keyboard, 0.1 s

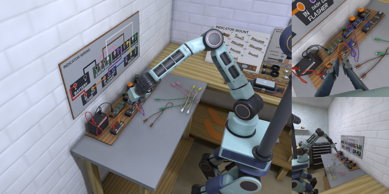R -79 861 1000, -30 84 45, 86 3 51, 11. Base. Camera 1009, 0 63 77, 100 0 0

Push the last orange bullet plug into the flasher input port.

> a6 f14 w13 i4 q1 j2 x11
